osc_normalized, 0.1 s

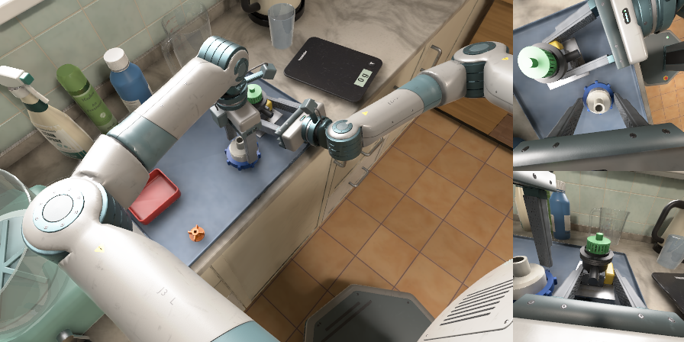R 707 -29 973, 92 23 -31, 25 -97 0, 66. L 629 76 993, 0 0 -100, -100 -2 0, 74. Base. Camera 217 255 1650, 44 -22 -87, -57 -82 -8

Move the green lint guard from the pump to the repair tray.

[0.000, 0.000, 0.000, 0.000, 0.000, 0.000, 0.13, 0.014, -0.016, 0.109, 0.000, 0.004, 0.007, -0.16, 0.000, 0.000, 0.000]
